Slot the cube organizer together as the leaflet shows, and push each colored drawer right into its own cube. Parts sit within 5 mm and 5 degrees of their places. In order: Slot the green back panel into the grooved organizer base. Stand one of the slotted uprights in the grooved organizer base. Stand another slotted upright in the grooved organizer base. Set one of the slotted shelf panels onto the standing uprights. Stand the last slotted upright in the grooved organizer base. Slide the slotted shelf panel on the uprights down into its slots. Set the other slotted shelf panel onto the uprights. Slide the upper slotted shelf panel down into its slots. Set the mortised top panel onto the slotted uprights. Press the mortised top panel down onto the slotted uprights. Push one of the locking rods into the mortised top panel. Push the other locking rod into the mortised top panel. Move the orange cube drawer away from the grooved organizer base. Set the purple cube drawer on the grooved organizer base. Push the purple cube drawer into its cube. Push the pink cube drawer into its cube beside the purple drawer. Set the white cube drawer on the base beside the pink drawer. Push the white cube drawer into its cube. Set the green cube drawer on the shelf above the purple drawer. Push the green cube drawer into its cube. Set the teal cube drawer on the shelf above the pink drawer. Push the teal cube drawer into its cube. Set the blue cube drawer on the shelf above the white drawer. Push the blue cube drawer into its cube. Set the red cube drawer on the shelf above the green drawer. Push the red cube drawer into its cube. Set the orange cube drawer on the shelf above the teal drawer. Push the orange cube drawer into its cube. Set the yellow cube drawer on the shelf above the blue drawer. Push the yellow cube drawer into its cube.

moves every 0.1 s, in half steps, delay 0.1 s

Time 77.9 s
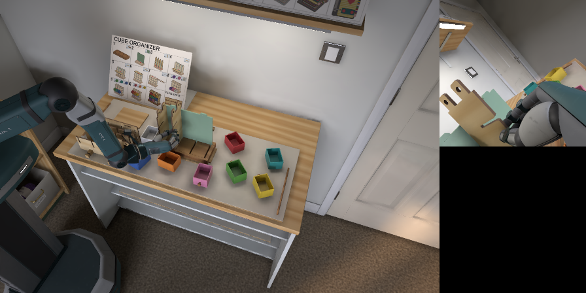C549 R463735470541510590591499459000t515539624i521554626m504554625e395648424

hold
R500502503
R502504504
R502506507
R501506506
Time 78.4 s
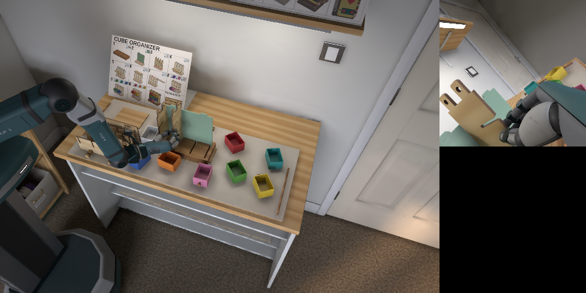C549 R464736471541510591591499459000t515539624i521554626m504554625e395649424

R500508503
R500508500
R500510500
R500510500
R500510500
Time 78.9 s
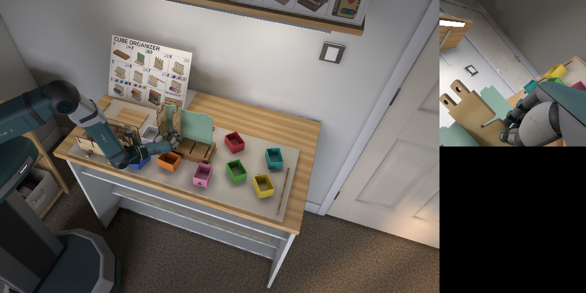C549 R464738472541510591591499459000t515539624i521554626m504554625e396651424

R500510500
R500510500
R500510500
R500510500
R498510499
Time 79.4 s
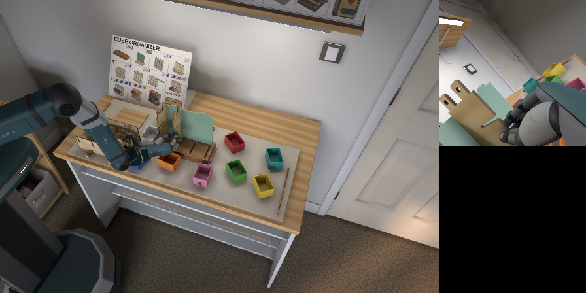C549 R464741472541510591591499459000t515539624i521554626m504554625e396654425

R498510499
R500510500
hold
hold
R500502500500500500500
hold
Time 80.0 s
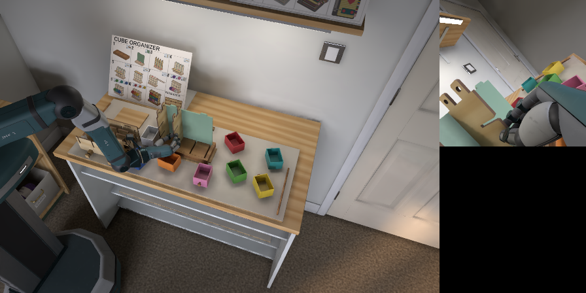C549 R464743472541510591591499459000t515539624i521554626m504554625e396656425

Rt501509497i499494497m501497498
Rt500503499i500498499m500499499
Rt500499500i500501500m500501500
Rt500497500i500503500m499503500
Rt500495500i500505500m500505500
Rt500494500i500507500m500507500
Rt500496500i500505500m500505500
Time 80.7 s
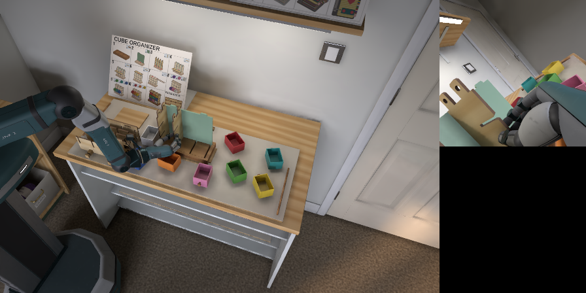C549 R464743472541510591591499459011t515534625i521559625m504559625e396656425

Rm500502500
R498498496
R488498480501502506500
R471496465501504516500
R456494471500502533500
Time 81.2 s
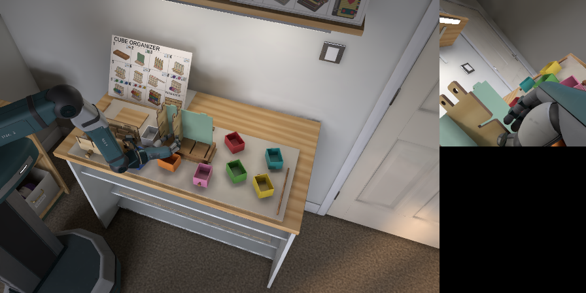C549 R461743468541512590591504458015t515532624i521562625m504562625e396652424

R444490487500502548500
R435488503499502563500
R429486513498504572500
R425486518495508575500
R422486518491510574500
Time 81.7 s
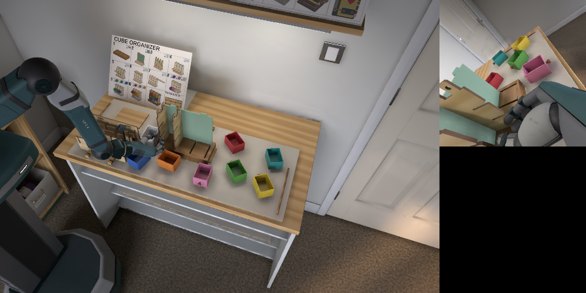C549 R444741468533532589573551454015t515532624i521562625m504561625e385627423

R422486518485514575500
R424486520480516571500
R426490521476518567500
R426494521471520564500
R424500522465522561500
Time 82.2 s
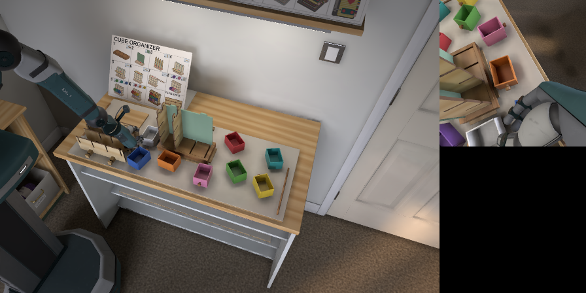C549 R424740472517562577524573436015t515532624i521562625m504561625e370611423

R426506524460522558500
R426508526455522551500
R426510526450522548500
R426510524447520542500
R429512523442518536500
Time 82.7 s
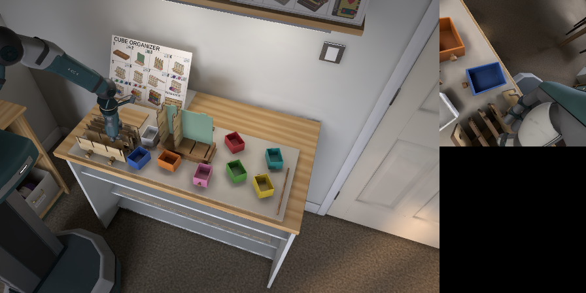C549 R403743477495590544479542412015t515532624i521562625m504561625e368618435

R428514525438516531500
R433514524439514523500
R459510514459508514500
R486504502
hold
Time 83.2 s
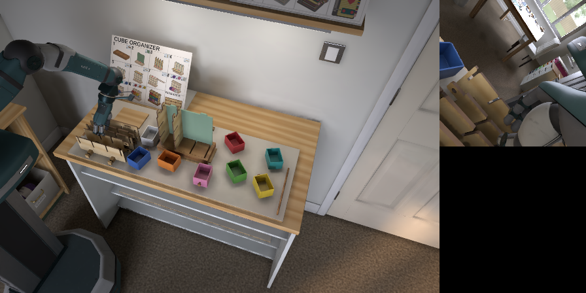C549 R390746480482598507466500406015t515532624i521562625m504561625e367636449

hold
hold
hold
R500500500t500503500i500499500m500499500
R500500503499500502500t500511497i500494498m500497499
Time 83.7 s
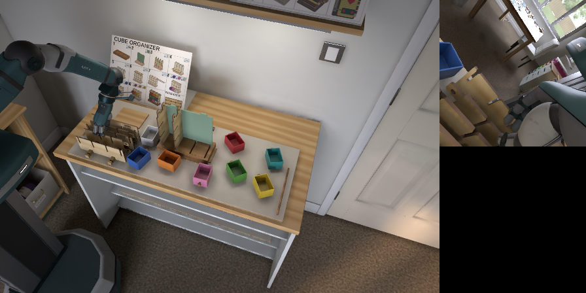C549 R390746480481598507466501406014t515532625i521562625m504561625e367636449

Rt500504499i500498500m500499500
Rt501510497i500494498m500496499
Rt500498500i500502500m501500500
Rt500506498i500497499m500498499
Rt501510496i499494498m500496498
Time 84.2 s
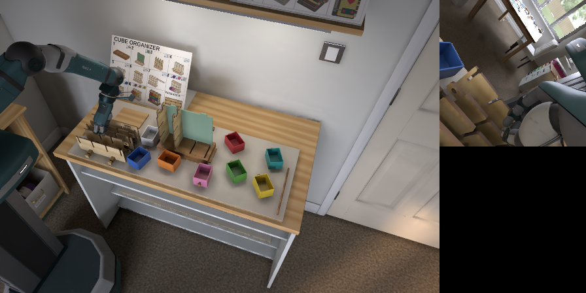C549 R390746480481598507466500406003t516540622i521558624m504558624e367637449

Rt501513495i499491497
Rt501509497
Rt500491503i500504501m500504502
Rt500493503i500503501m500503502
Rt500492503i500504502m500503502
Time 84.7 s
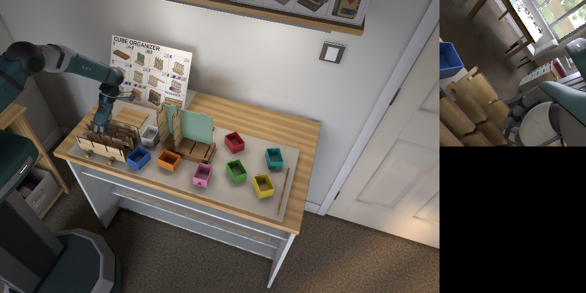C549 R390746481481598507466500406000t515543622i521556624m504557624e367637449

Rt500501500i500499500m500499500
Rt501508498i500495499m500497499
Rt500497501i501499501m500500501
Rm500501501
Ri500502501
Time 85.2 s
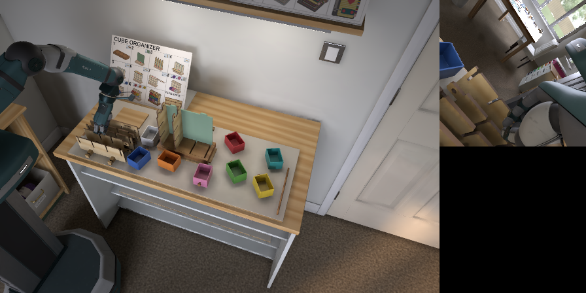C549 R390746481481598507466500406003t515539624i521557626m504557625e367637449

hold
hold
R500512497
R498524496501500498500
R500526497
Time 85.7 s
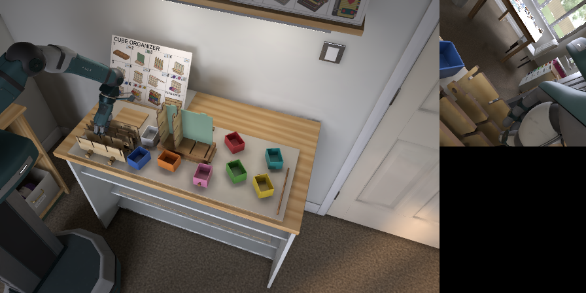C549 R390748480481598507466500406007t515536624i521558626m504558625e367638449

R498522499
R498520499
R500518500
hold
R500504500
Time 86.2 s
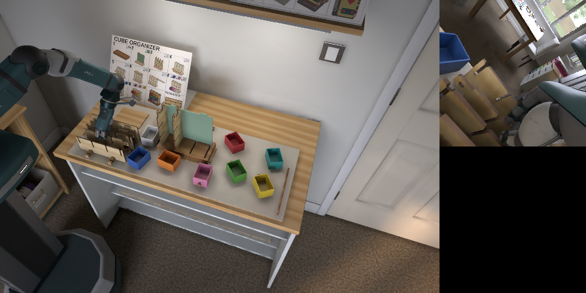C549 R390753480481598507466500406007t515536624i521558626m504558625e368641450

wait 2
Rt500505500i500495500m500495500
hold
Rt500505500i500494500m500494500
Rt500503499i500498499m500499499
Rt501508497i500496498m500498498
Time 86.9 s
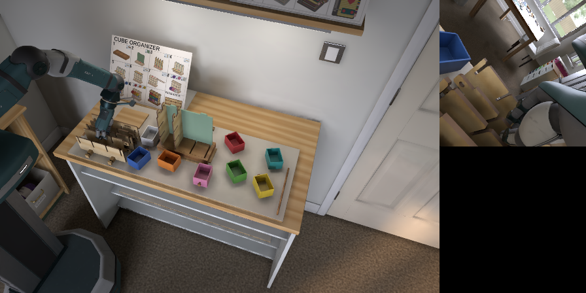C549 R390753480481598507466500406002t515537625i521554626m504554626e368641450

Rt501513495i500493497m501497498
Rt501513495i499492497m501496498
Rm501495498
Ri499491497
hold
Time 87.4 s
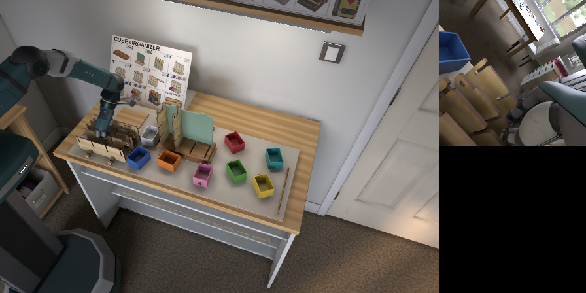C549 R390753480481598507466500406000t515539624i521554626m504555626e368641451

hold
hold
R501490498
R503480500
R502466501
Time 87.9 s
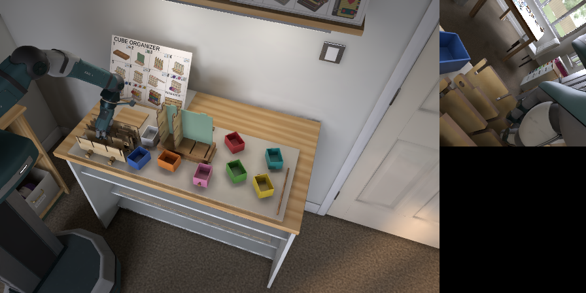C549 R390752480481598507466500406000t515539624i521554626m505554625e368640450

R500454500
R498432499
R500414497
R500406500
R500412500499498502500
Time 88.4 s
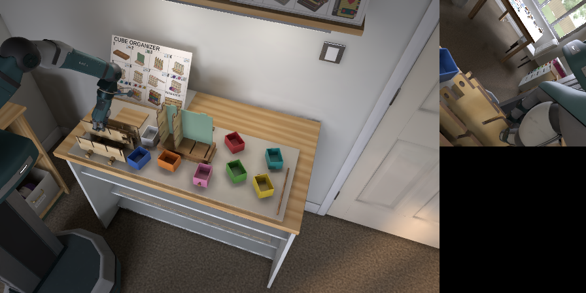C549 R390735480482598508466501406000t515539624i521554626m505554626e365628445

R500444500
R501478498
hold
hold
R500500500500500500500
